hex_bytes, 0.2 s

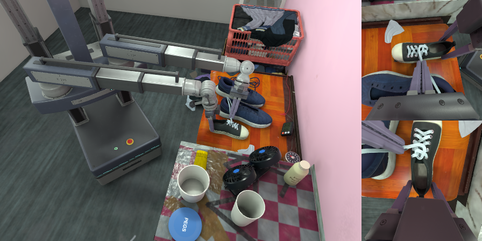R 157 881 642, 20 98 -5, -25 0 -97, 51. L 248 847 673, -21 84 -50, -96 -8 27, 1. Camera 912, -1 80 61, 100 1 0

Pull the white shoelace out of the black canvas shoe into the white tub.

8008008008008008007BE81B8057E980983180AFF6
